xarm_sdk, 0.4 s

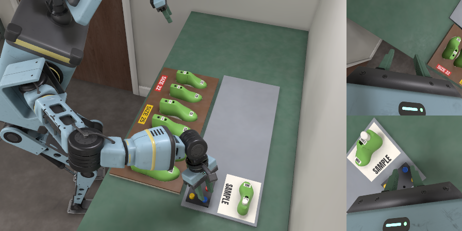R 611 -525 73, 22 -25 -94, -76 -65 0, 33. L 520 347 188, 42 0 -91, 0 -100 0, 53. Base. Camera 483 -1098 1099, 3 67 -74, 100 -4 0
right.set_servo_cartesian([611.2, -524.9, 73.5, -179.8, -19.6, -49.8])
right.set_gripper_position(252)
left.set_servo_cartesian([520.3, 346.6, 188.1, -179.8, -24.8, 0.1])
left.set_gripper_position(409)
base.move(0.0, 0.0, 0.0)

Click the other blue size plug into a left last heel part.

right.set_servo_cartesian([613.2, -526.7, 64.3, -179.7, -19.8, -49.9])
left.set_servo_cartesian([520.3, 346.4, 188.3, -179.8, -24.8, 0.1])
base.move(-0.1, 0.0, 0.0)
